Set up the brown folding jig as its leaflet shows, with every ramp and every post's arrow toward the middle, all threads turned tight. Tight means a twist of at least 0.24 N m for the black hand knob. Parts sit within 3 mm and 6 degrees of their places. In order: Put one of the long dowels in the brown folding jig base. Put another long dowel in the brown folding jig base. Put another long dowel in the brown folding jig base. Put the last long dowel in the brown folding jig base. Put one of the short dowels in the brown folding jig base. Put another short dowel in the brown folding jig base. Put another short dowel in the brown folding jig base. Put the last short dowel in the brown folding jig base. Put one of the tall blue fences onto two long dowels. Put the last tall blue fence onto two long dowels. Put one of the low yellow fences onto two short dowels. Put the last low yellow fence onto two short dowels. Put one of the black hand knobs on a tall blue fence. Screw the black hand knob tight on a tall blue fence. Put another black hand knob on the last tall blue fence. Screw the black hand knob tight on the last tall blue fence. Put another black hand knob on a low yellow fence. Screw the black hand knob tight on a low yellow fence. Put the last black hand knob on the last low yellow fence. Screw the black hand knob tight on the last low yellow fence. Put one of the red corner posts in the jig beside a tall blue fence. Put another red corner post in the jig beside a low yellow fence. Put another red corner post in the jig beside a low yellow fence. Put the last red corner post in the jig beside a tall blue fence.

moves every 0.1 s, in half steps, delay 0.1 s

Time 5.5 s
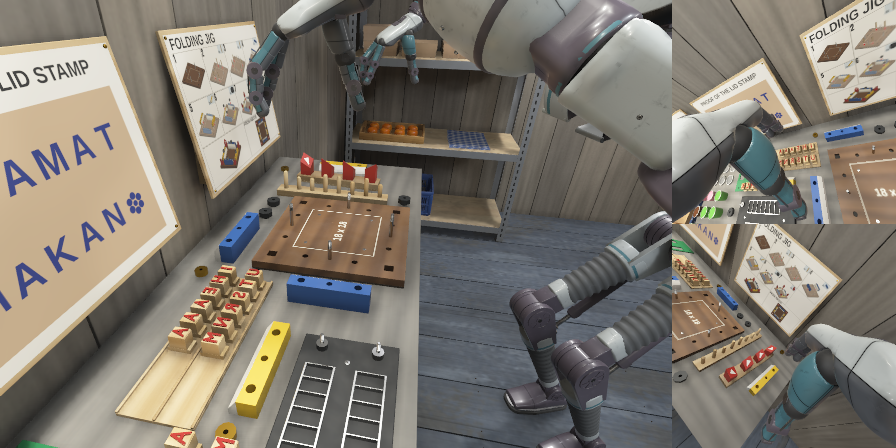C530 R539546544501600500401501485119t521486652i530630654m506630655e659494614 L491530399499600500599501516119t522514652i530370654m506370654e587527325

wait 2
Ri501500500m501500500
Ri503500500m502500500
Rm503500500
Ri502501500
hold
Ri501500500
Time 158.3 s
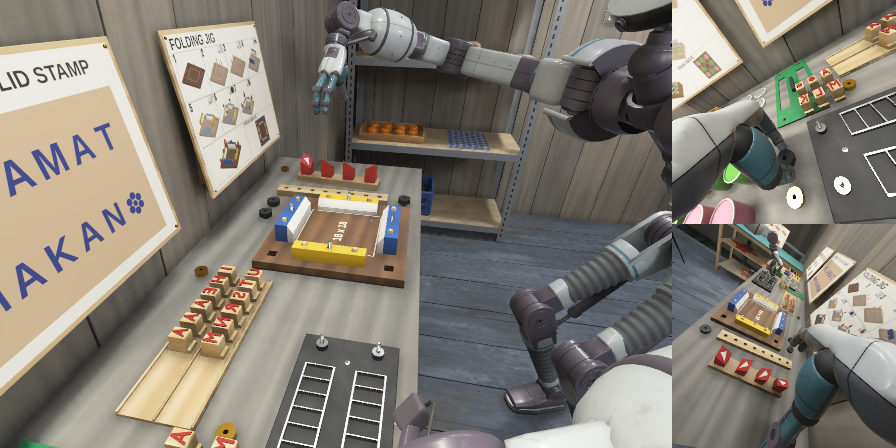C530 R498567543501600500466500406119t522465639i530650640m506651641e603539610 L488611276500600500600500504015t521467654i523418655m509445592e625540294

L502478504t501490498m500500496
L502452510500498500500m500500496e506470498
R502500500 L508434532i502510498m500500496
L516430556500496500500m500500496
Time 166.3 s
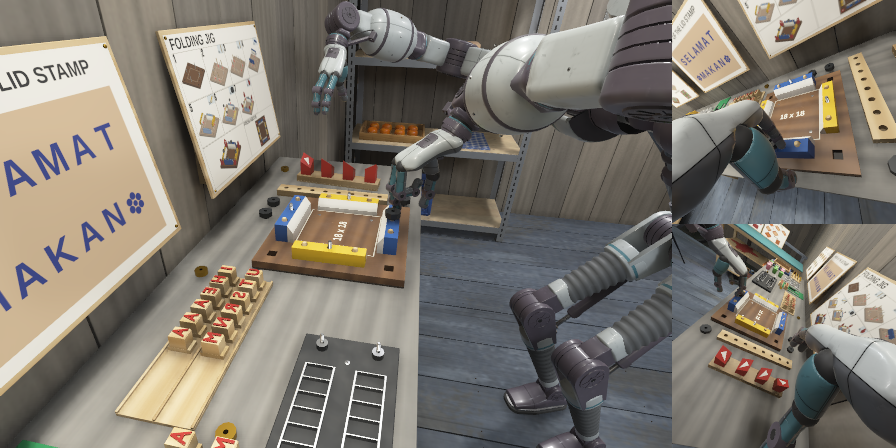C530 R499567543501600500466500406119t522465639i530650640m506651641e603540610 L545596445499600500595501532026t521475654i522412655m509445593e580507344

L512500452i500498500
L492502454e528500458
L474502466e520500472
L460500482e508504488
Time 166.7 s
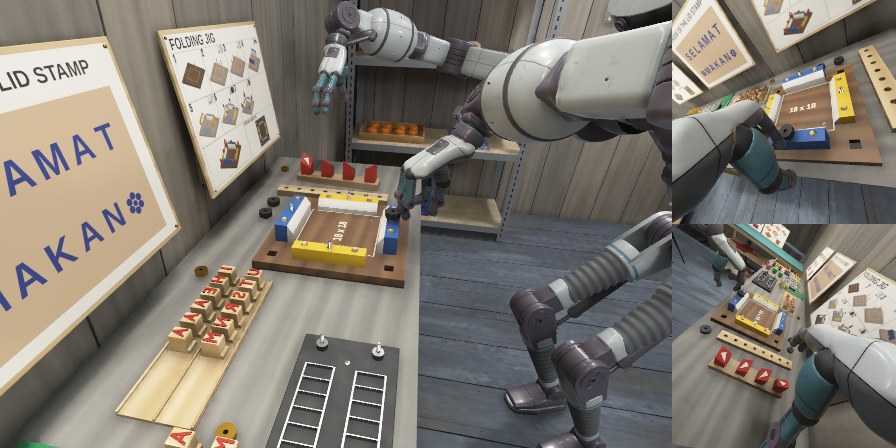C530 R499567543501600500466500406119t522465639i530650640m506651641e603540610 L546596435500600500595500532026t521474654i522411655m509445593e585508335

L458500496i499498500e498504502
L460500508
L466500524i499496500
L476500534i500499500
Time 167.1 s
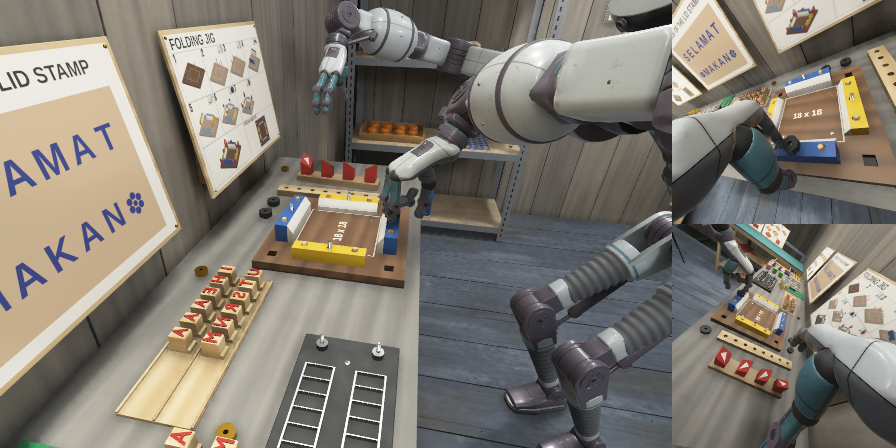C530 R499567543501600500466500406119t522465639i530650640m506651641e603540610 L538596434500600500594500533027t521474654i522408655m509445593e586509334

L490500540
L504500540i500504500
L518500536i501506500e484490530
L530500528i501508499
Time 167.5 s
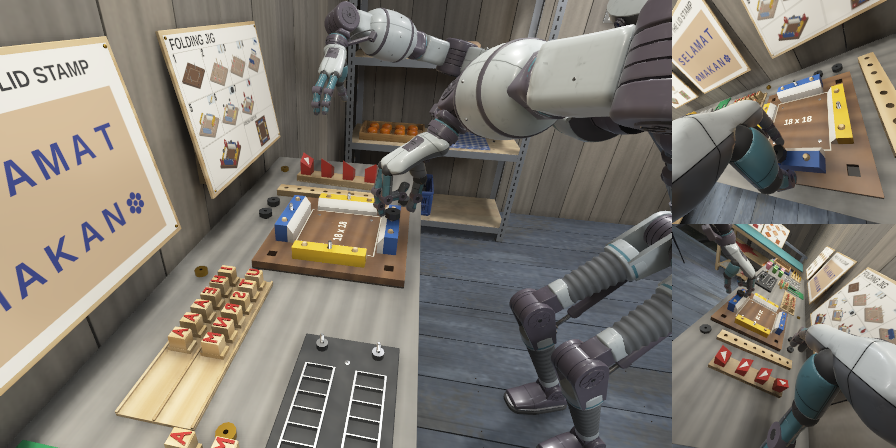C530 R499567543501600500466500406119t522465639i530650640m506651641e603540610 L536596442500600500595500533030t521474654i521403655m509445593e581509341

L542500520i501510499
L548500506i500511499
L546500484500500500500i500508499
L534500464i499502500e522496468
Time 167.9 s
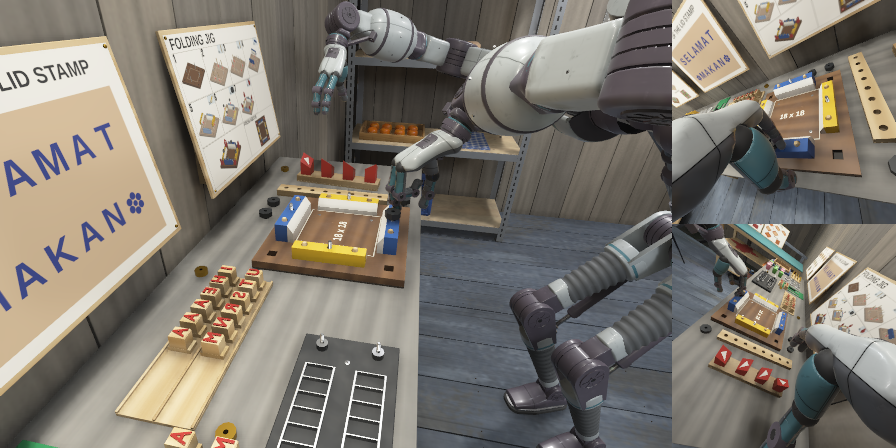C530 R499567543501600500466500406119t522465639i530650640m506651641e603540611 L544596445500600500595500532025t521475654i522413655m509445593e579508344

L514500452i499497500e530496458
L494500456e528500458
L472502468e518506472
L460500482i500498500e508506486
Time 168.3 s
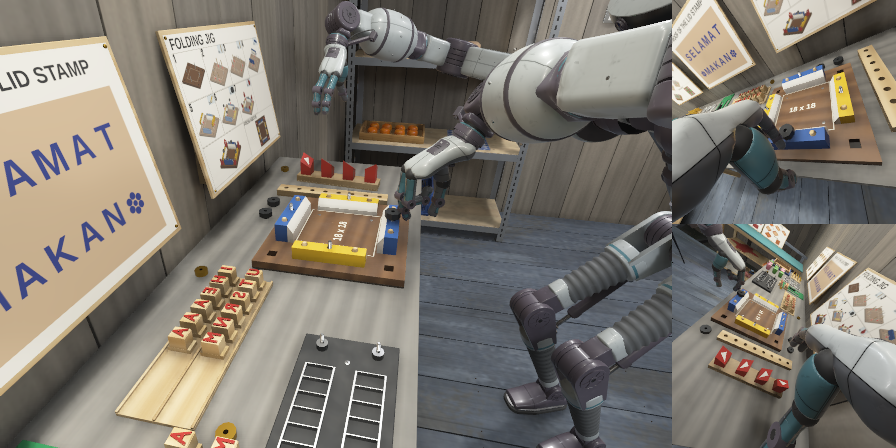C530 R499567543501600500466500406119t522465639i530650640m506651641e603540610 L546596435499600500595500532026t521474654i522411654m509445593e585508335

L458500496e498504502
L460500508
L464500524i499496501
L476502534
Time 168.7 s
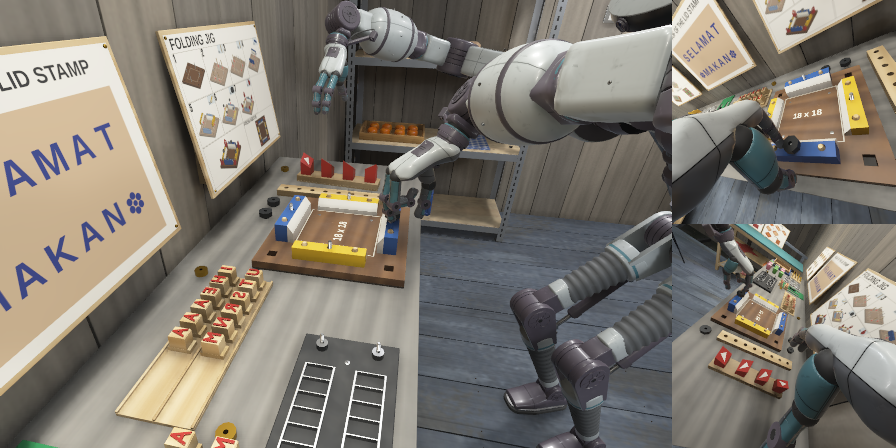C530 R499567543501600500466500406119t522465639i530650640m506651641e603539610 L538596434500600500594500533027t521474654i522408655m509445593e586509334

L490500540
L506500540
L518500536i501506499e484490530
L530500528i501508499
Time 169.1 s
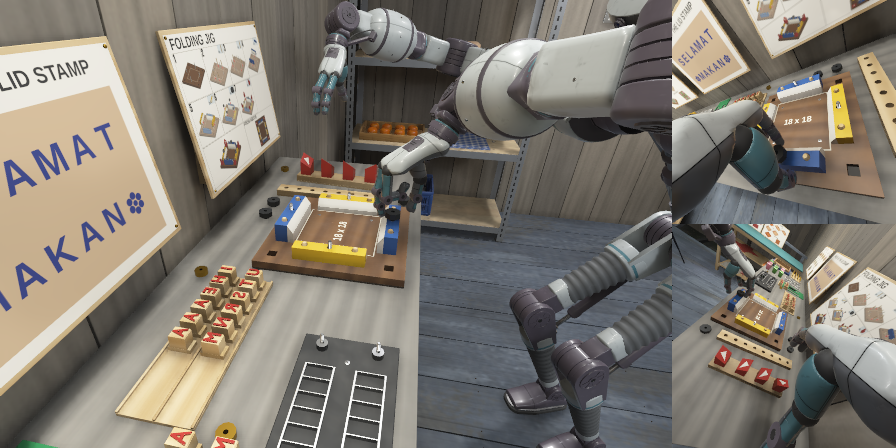C530 R498567543501600500466500406119t522465639i530650640m506651641e603540610 L536596442500600500595500532030t521474654i521403655m509445593e581509341

L542500522i501510499
L548500506i500511499
L546500484i500508499
L534500464i500501500e522494468
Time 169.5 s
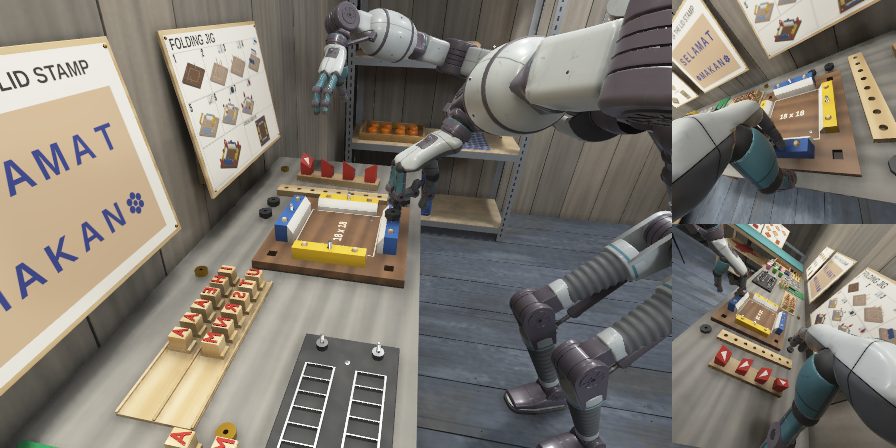C530 R499567544501600500466500406119t522465639i530650640m506651641e603540611 L544596445499600500595501532025t521475654i522413654m509445593e579508344

L514500452i499497500e530494458
L494500456
L474502468
L460502482i500499500
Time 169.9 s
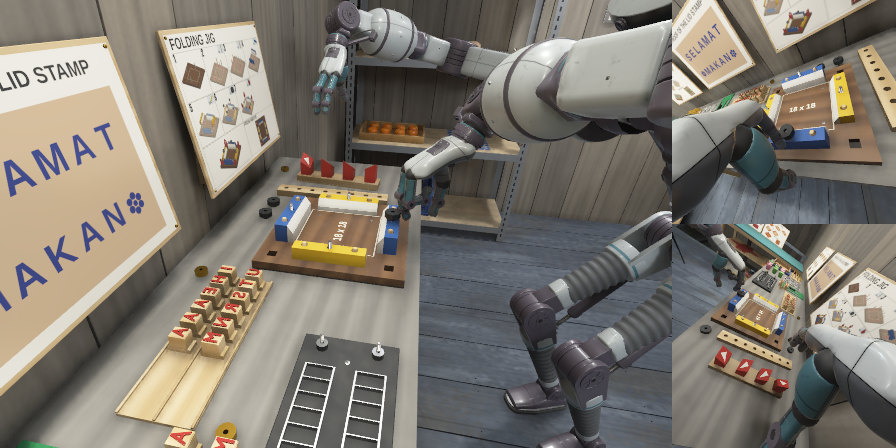C530 R499567543501600500466500406119t522465639i530650640m506651641e603540610 L546596435499600500595500532026t521474654i522411654m509445593e585508335

L458502496
L460500508i499496501
L464500524i499495501e484496524
L474502536
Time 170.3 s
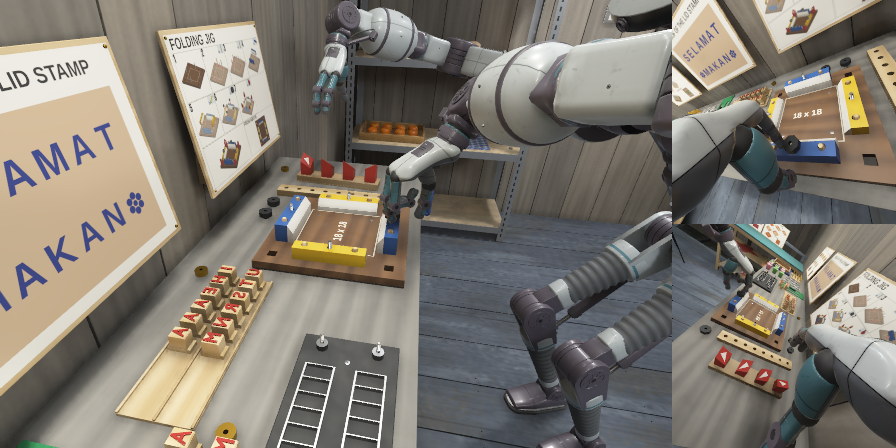C530 R499567543501600500466500406119t522465639i530650640m506651641e603540610 L538596434500600500594500533027t521474654i522408655m509445593e585510334

L490500540
L506500538i500504500
L518500534i501506499
L530500530i501508499e488490526
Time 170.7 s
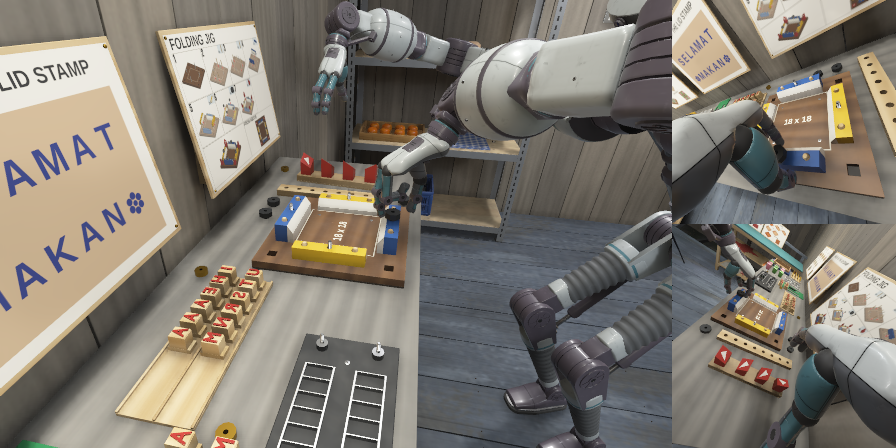C530 R499567543501600500466500406119t522465639i530650640m506651641e603539611 L536596442500600500595500532030t521474654i521403656m509445593e581509341

L542500522i501510499
L550500506i500511499
L548500484i500508499
L534500464i500502500
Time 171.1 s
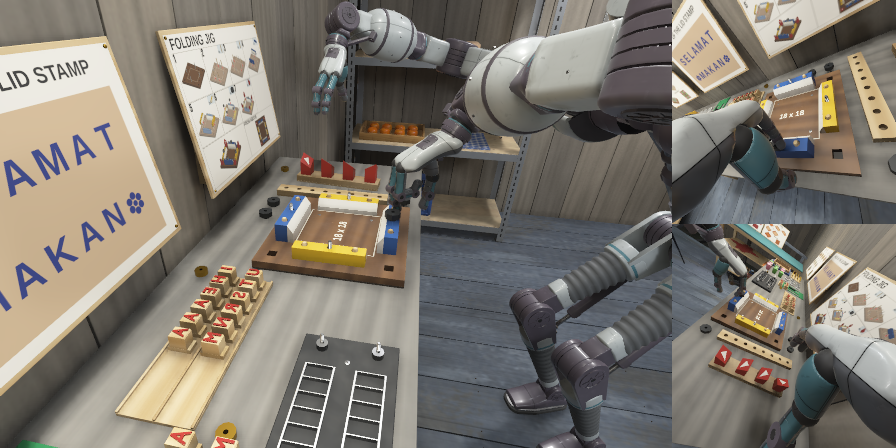C530 R499567544501600500466500406119t522465639i530650640m506651641e603540610 L545596445499600500595501532025t521475654i522412655m509445593e580508344

L512500452i499497500e528500458
L492502454e528498462
L474502468
L462500482i500499500
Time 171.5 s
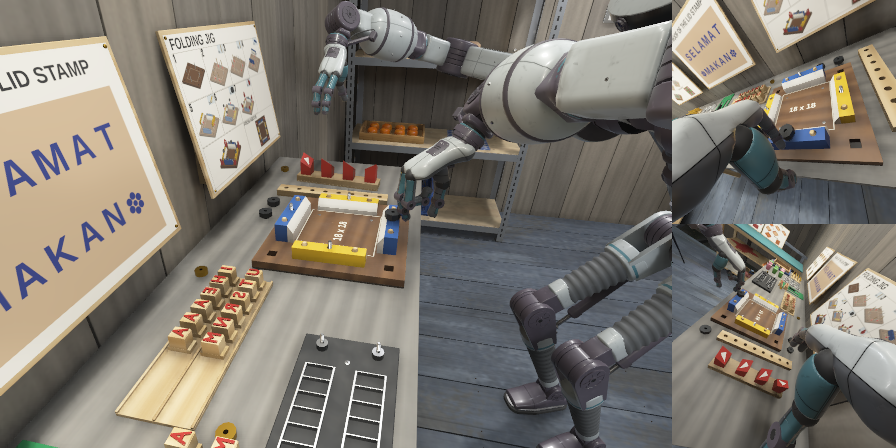C530 R499567543501600500466500406119t522465639i530650640m506651641e603539610 L546597435499600500595500532026t521474654i522411654m509445593e585508335

L458498496
L458500508i499497501
L466500524i499496501e484496524
L476500536i500499500
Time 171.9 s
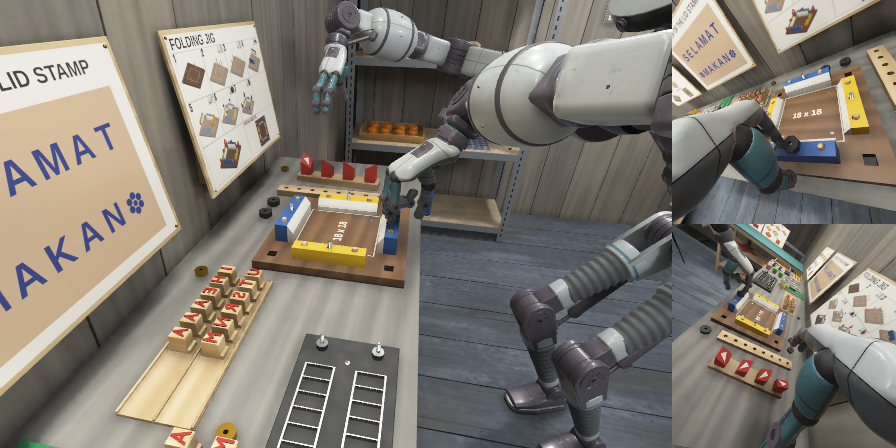C530 R499567543501600500466500406119t522465639i530650640m506651641e603540610 L538596434500600500595500533027t521474654i522409655m509445593e585510334

L490500540
L504500538i500504499
L518500536i501506499
L530500530i501508499
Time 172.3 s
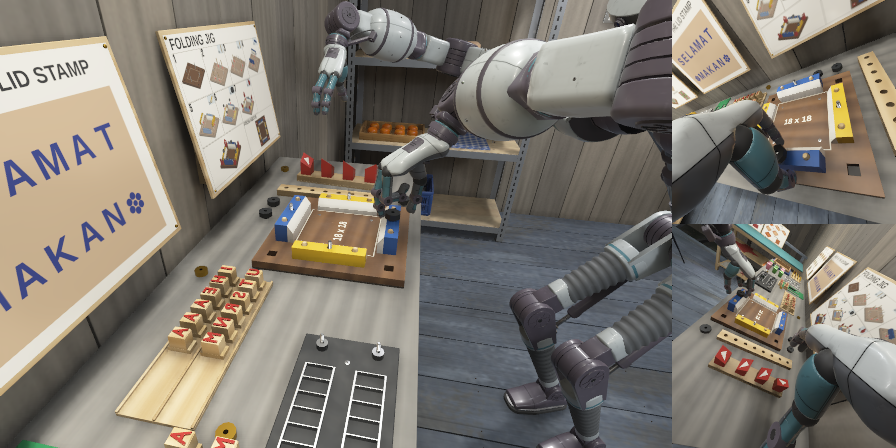C530 R499567543501600500466500406119t522465639i530650640m506651641e603539611 L536596442500600500595500532030t521474654i521403655m509445593e581509341

L542500522i501511499e492492520
L544498512i500512499e498486512
L526498504i500508499e498496508
Li500501500e498502504
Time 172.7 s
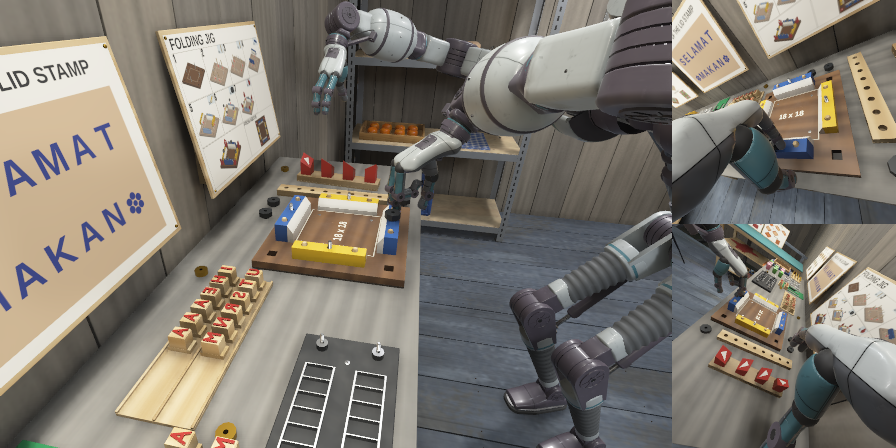C530 R499567543501600500466500406119t522465639i530650640m506651641e603540610 L543596446499600500595501532025t521475654i522413654m509445593e579508345

Li499497501
Li499496501
hold
hold
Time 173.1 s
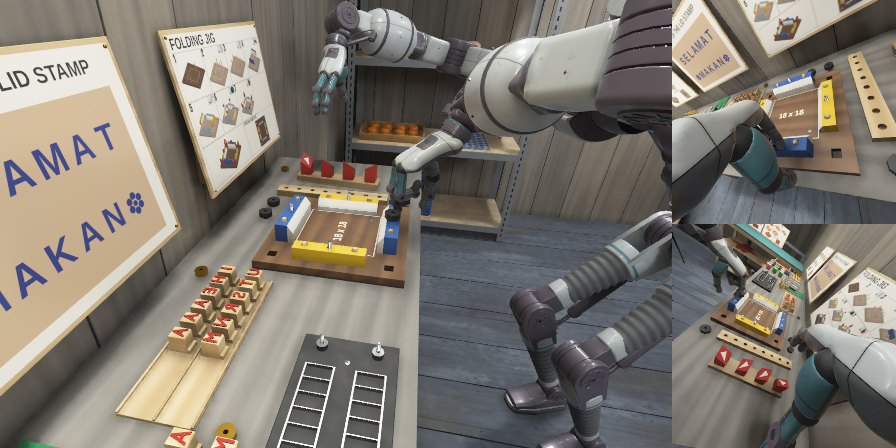C530 R498567543501600500466500406119t522465639i530650640m506651641e603539610 L543597446500600500595500532026t521474654i522411655m509445593e579508345

L502498500i500499500
L502500502
hold
hold
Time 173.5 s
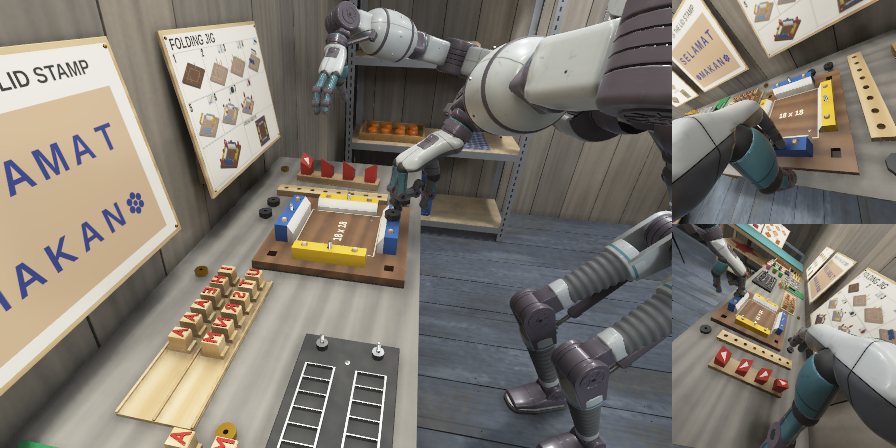C530 R499567543501600500466500406119t522465639i530650640m506651641e603539610 L544596446500600500595500532026t521474654i522410655m509445593e579508345

hold
L516498484
L528500466
L520500454e528498456
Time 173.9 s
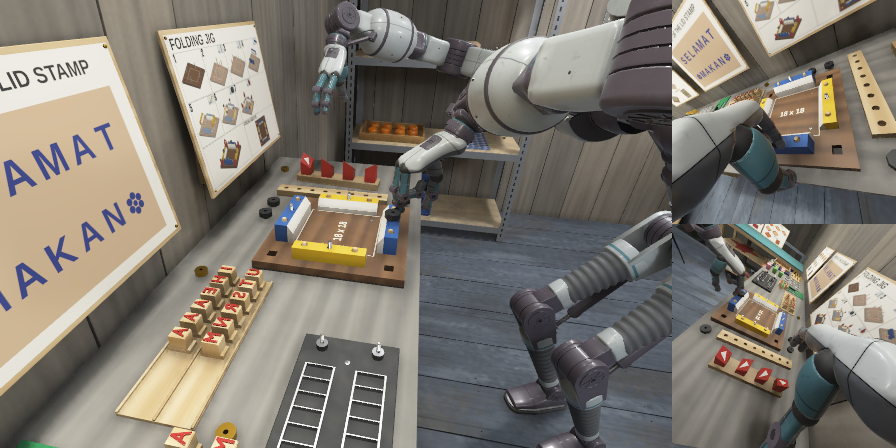C530 R498567543501600500466500406119t522465639i530650640m506651641e603539610 L546596444500600500595500532026t521474654i522410655m509445593e580508344

L500500450e530500458
L478500460e524504464
L462502476e512506482
L458500494e500504500
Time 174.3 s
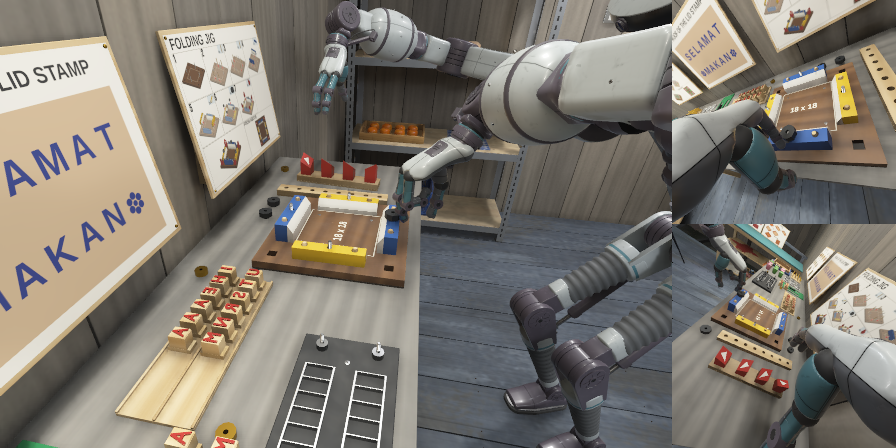C530 R499567543501600500466500406119t522465639i530650640m506651641e603540610 L545596435500600500595500532025t521474654i522412655m509445593e586508334

L460500504e494504506
L464500520i499497500e486502518
L470500532
L486502540
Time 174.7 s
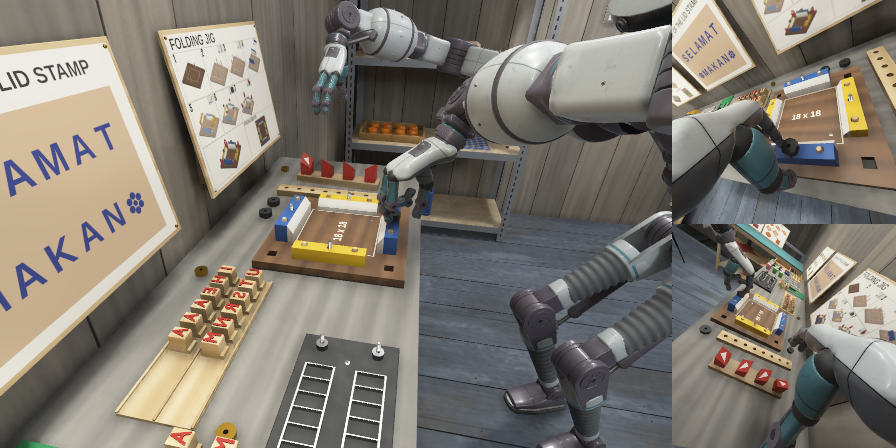C530 R499567543501600500466500406119t522465639i530650640m506651641e603540610 L537596435500600500594500533028t521474654i521406655m509445593e585509335

L500500542i500504500
L516500538i501506499
L528500530i501508499e486494530
L540500522i501510499e492490520
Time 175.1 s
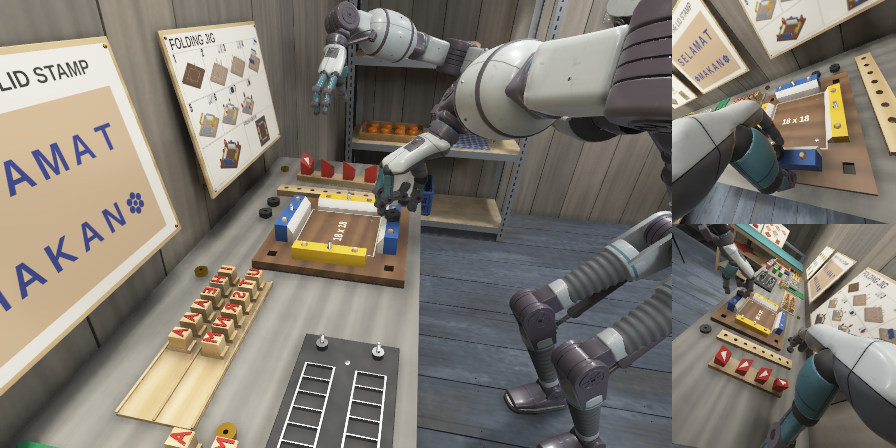C530 R498567543501600500466500406119t522465639i530650640m506651641e603540611 L537597443500600500595500532030t521474654i522402655m509445593e580509342

L546500512i500512499e496494512
L546500490e506498494
L538500470i500502500e518498472
L520500456i499497500e528496456
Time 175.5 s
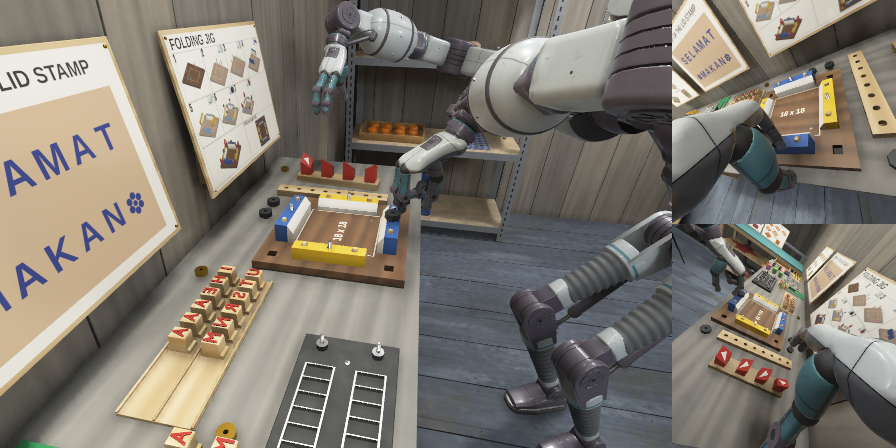C530 R499567543501600500466500406119t522465639i530650640m506651641e603539610 L546596444499600500595501532024t521475654i522414654m509445593e580508343

L502500450
L482500454i499497500
L466500462i500498500
L454502480
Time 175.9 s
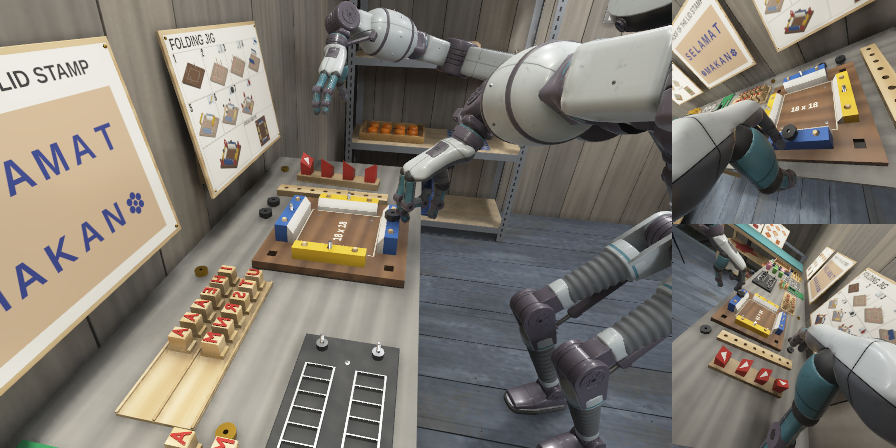C530 R499567543501600500466500406119t522465639i530650640m506651641e603540610 L545596434500600500595500532026t521474654i522411654m509445593e586509334

L450502500e494500508
L462500526
L480498542
L494500544
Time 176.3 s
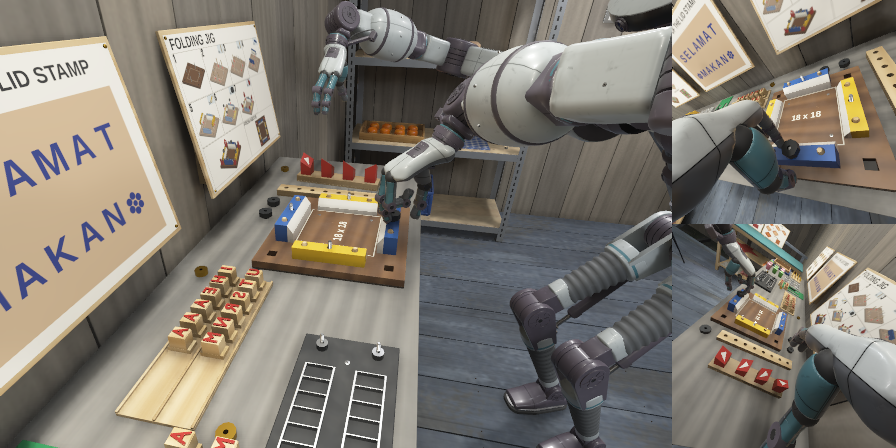C530 R499567543501600500466500406119t522465639i530650640m506651641e603539610 L536597435500600500595500532027t521474654i522408655m509445593e585509334

L504500540i500504500
L516500536i501507500e482494534
L526500530i501509500e488488528
L540500524i501512499
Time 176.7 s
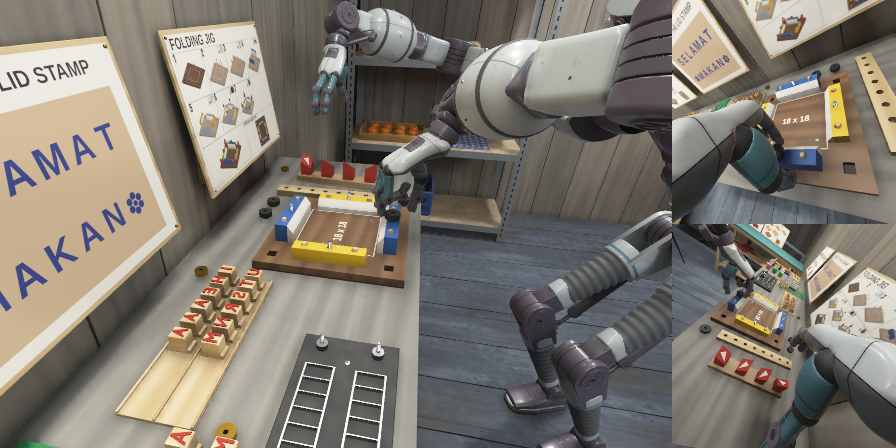C530 R498567543501600500466500406119t522465639i530650640m506651641e603539610 L537596443500600500595500532030t521474654i522402655m509445593e580509342

L548500512i500512499
L546500488i500508499
L538500468i500499500
L520500454i499496500e528496460
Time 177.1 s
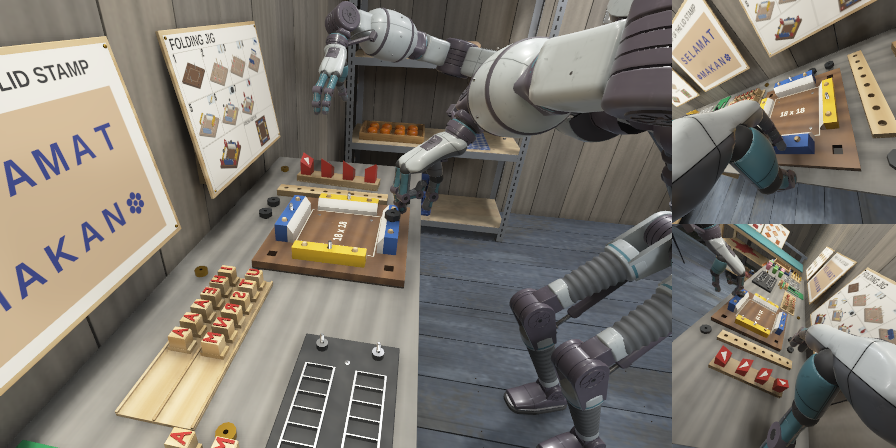C530 R499567543501600500466500406119t522465639i530650640m506651641e603540610 L546597444499600500595501532024t521475654i523415654m509445593e580508343

L502500450i499495500
L482500454
L464500464i500499500
L452500480e508504488
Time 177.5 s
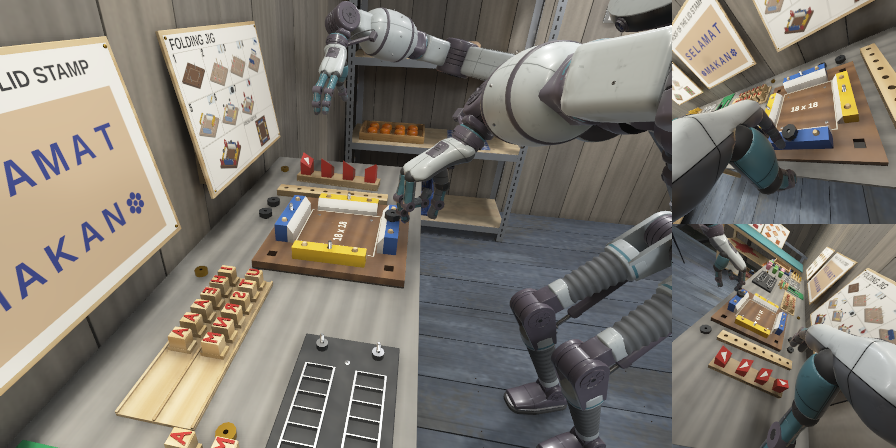C530 R499567543501600500466500406119t522465639i530650640m506651641e603540610 L545596434500600500595500532026t521474654i522410654m509445593e586509334

L450500500e494500510
L464500524e480500530
L482502540e472500542
L494500544
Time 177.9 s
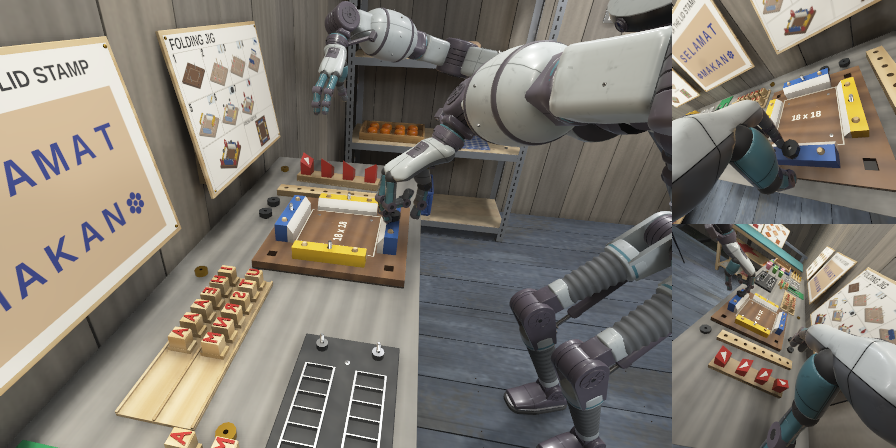C530 R499567543501600500466500406119t522465639i530650640m506651641e603540610 L536597435500600500595500532027t521474654i522408655m509445593e585509334

L504500542
L514500536i501507500
L526500530i501509500
L540500524i501511499e492490518
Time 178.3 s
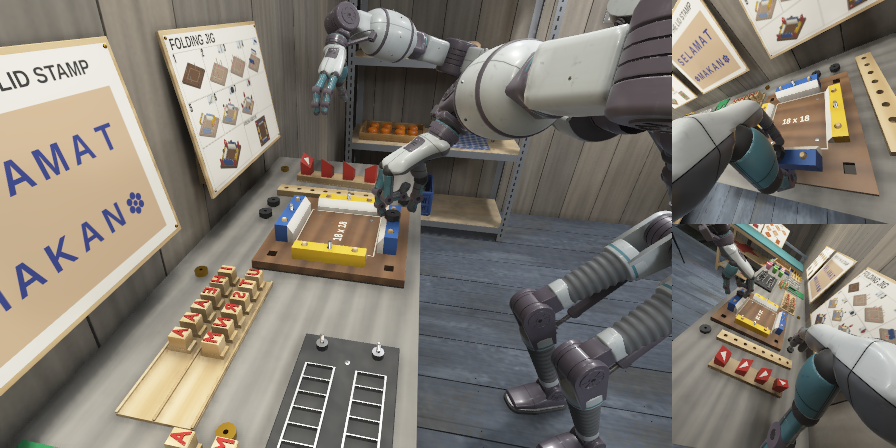C530 R498567543501600500466500406119t522465639i530650640m506651641e603539610 L537597443500600500595500532030t521474654i522403655m509445593e580509342

L548500512i500512499
L548498490i500511499
L538498470i499500500
L520500454i499496500
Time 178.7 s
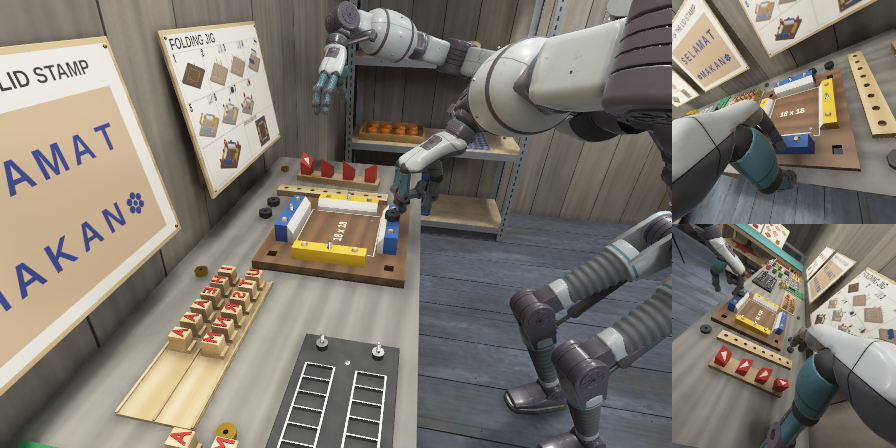C530 R499567543501600500466500406119t522465639i530650640m506651641e603540610 L546596444499600500595501532024t521475654i523415654m509445593e580508343

L502502448e532500452
L482502452e530500458
L466500464i500499500e522504466
L454500482i500499500e506508490
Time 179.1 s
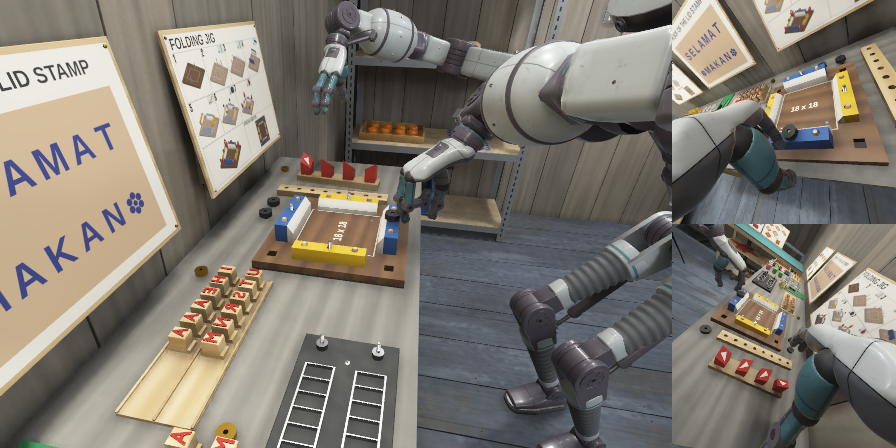C530 R499567543501600500466500406119t522465639i530650640m506651641e603540610 L545597433500600500595500532026t521474654i522411655m509445593e586508334

L450500500e494504506
L462500524e480500528
L480500540e472500542
L494500544e474496540
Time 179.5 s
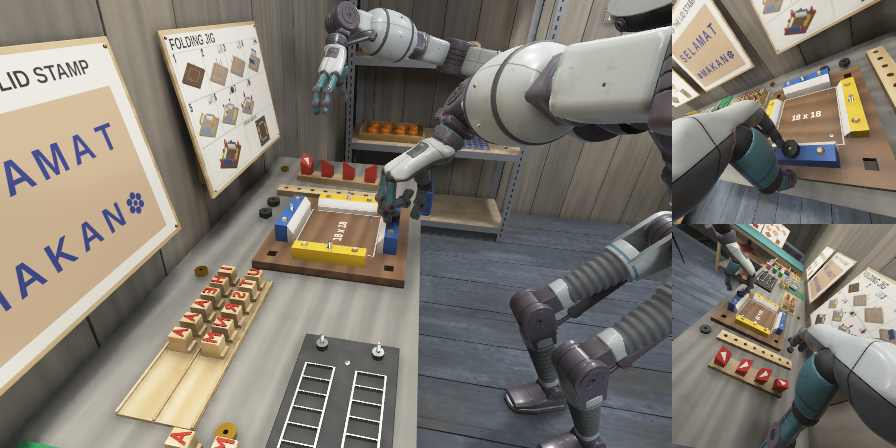C530 R499567543501600500466500406119t522465639i530650640m506651641e603540610 L536596435500600500595500532027t521474654i522408655m509445593e585509334

L504500542
L514498538i501507500
L526500530i501510500
L540500522i501511499
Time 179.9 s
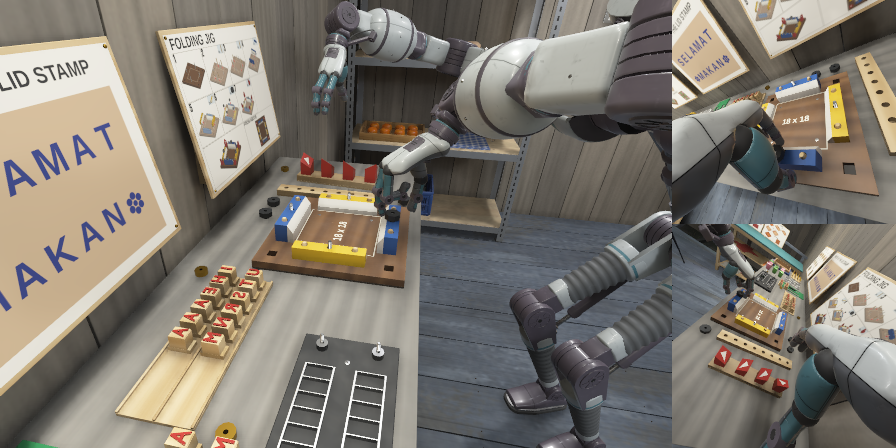C530 R498567543501600500466500406119t522465639i530650640m506651641e603540610 L537596443500600500595500532031t521474654i521402655m509445593e580509342

L550500512i501515498
L550500486i500509498e510492490
L542500460i499500500e526490462
L516500442i499496501e536498446
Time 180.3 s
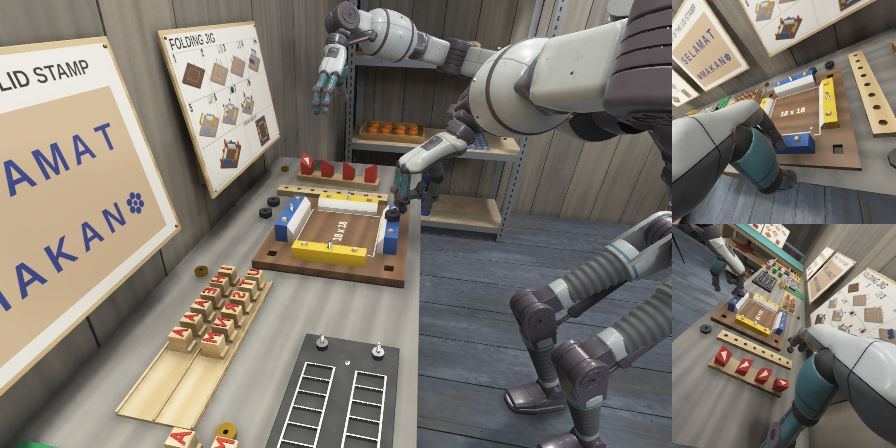C530 R499567543501600500466500406119t522465639i530650640m506651641e603540610 L546596443499600500595501532024t521475654i523415654m509445593e580508343

L488502440i499495501
L460502454
L442502476
L438502510e486504518
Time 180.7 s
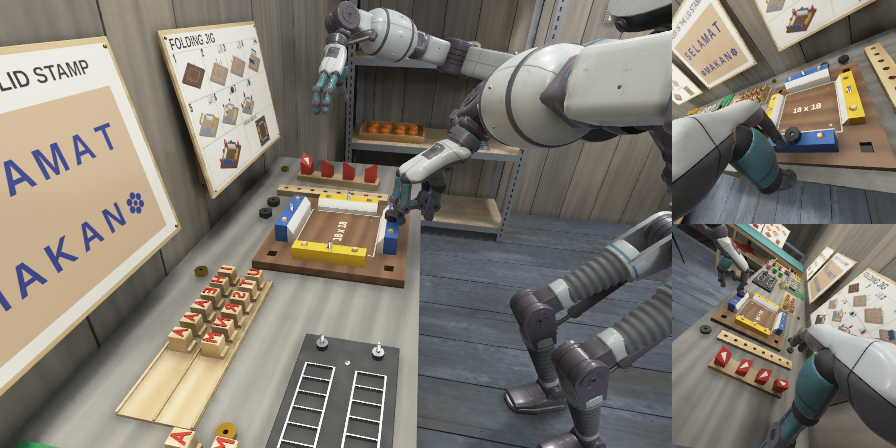C530 R499567543501600500466500406119t522465639i530650640m506651641e603540610 L542597432500600500595500532026t521474654i522410655m509445593e587509332

L446502536e470500544
L468502532e478498530
hold
hold
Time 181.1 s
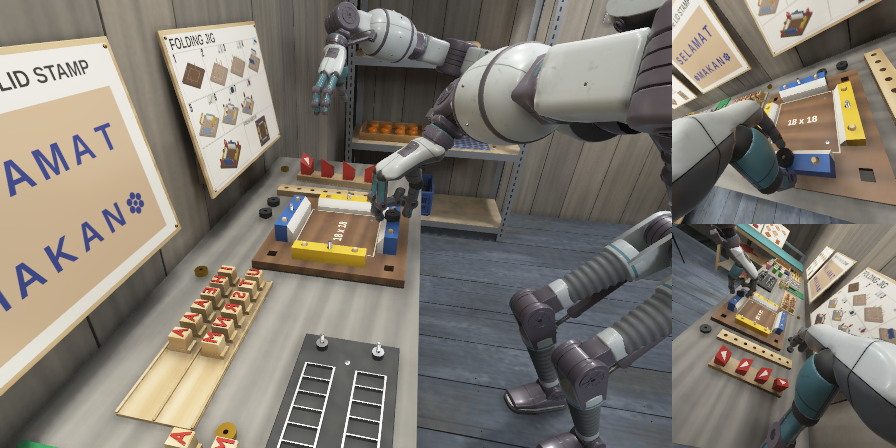C530 R498567544501600500466500406119t522465639i530650640m506651641e603540610 L533597437500600500595500532026t521474654i522410655m509445593e583510337

hold
hold
hold
hold
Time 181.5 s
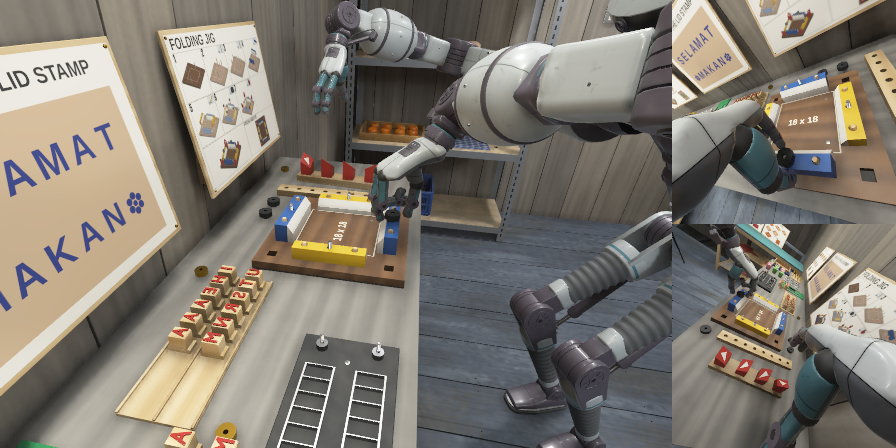C530 R499567543501600500466500406119t522465639i530650640m506651641e603540610 L533597437500600500595500532026t521474654i522410655m509445593e583510337

L498502500
hold
hold
hold
Lt500497500i500502500
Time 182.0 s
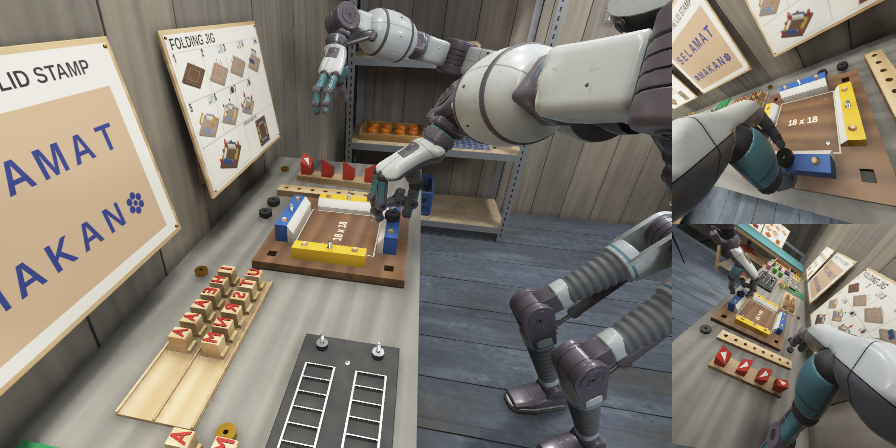C530 R499567543501600500466500406119t522465639i530650640m506651641e603540610 L533597437500600500595500532026t521474654i522410655m509445593e583510337

Lt501494500i501506500
Lt500494500
Lt500494500i501506500
Lt500495500i501505500
Lt500495500i500501500
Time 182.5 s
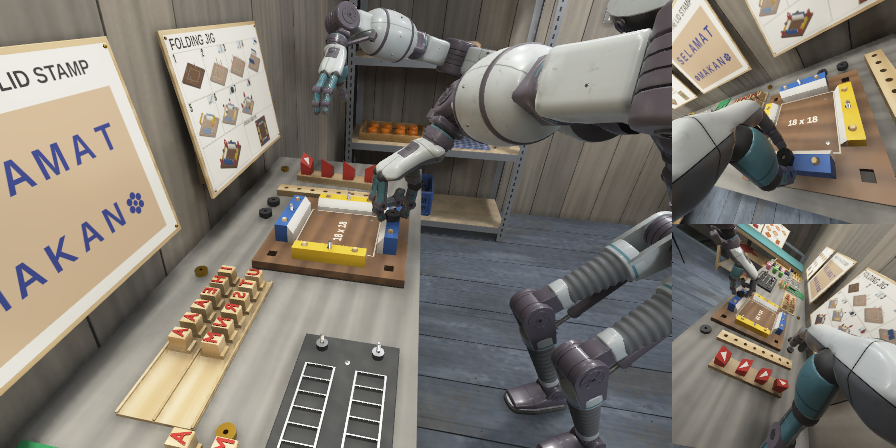C530 R499567543501600500466500406119t522465639i530650640m506651641e603540610 L533597437500600500595500532017t521468654i523416655m509445593e583510337

Lt500495498i500507498
Lt501483495i502519495m500501497
Lt503472490i505530490m500501496
Lt503469489i506532488m500501496
L502498502500502500500t503468489i506532488m500500496
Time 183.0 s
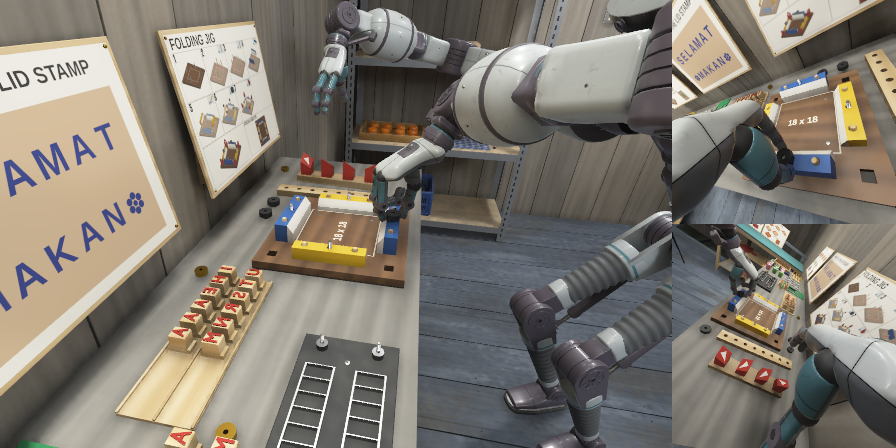C530 R499567543501600500466500406119t522465639i530650640m506651641e603540610 L532598437500600500595500532012t522465653i523418655m509446590e583510337

L500498502500516500500t503469489m500500496
L500498502500530500500m500500496
L500498502500536500500m500500496
L498498502500538500500e524502466
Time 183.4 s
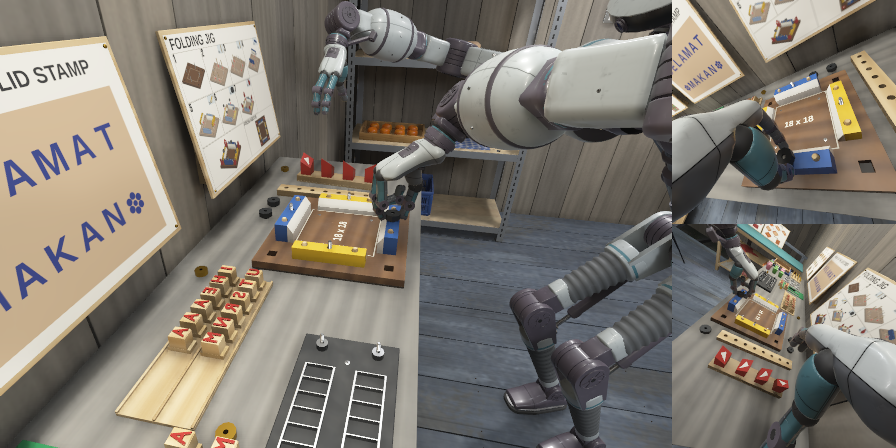C530 R499567543501600500466500406119t522465639i530650640m506651641e603540610 L533598437499600499598501519012t521464653i527418655m509446584e585511334

L498498502502540500500t504469489m500500496
L500498504502538500500
L500498504502528498500
L500500504502518498500t503469489m500498498
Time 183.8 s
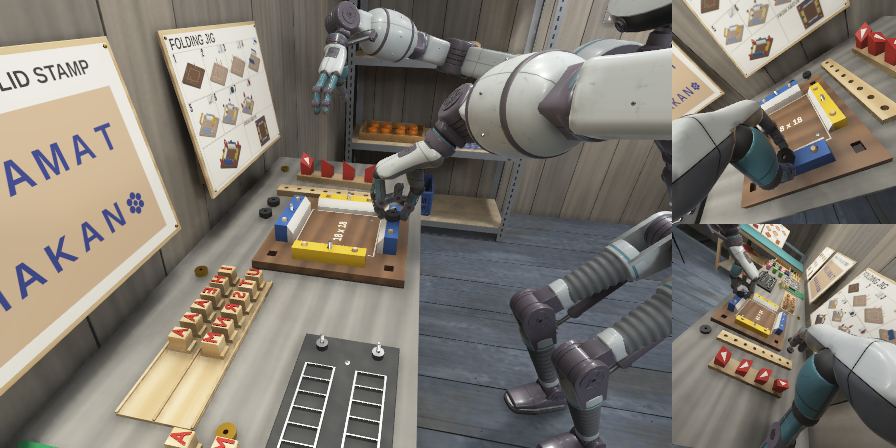C530 R499567543501600500466500406119t522465639i530650640m506651641e603540610 L533597436499600499600501492012t523465653i526418655m509446580e589512328

L500500504502516500500
L500498506502516500500
L500500506502514500500e508496492
L500500506502514500500
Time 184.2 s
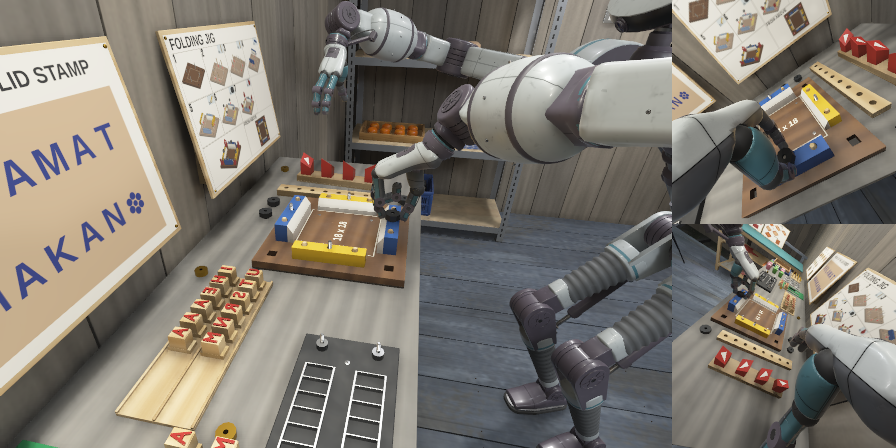C530 R499567543501600500466500406119t522465639i530650640m506651641e603540610 L532597436499600500598500482013t524465653i526418655m509444578e591513325

L500498506500514500500
L500500506500514500500
L500500506502516500500
L500498506502516498500
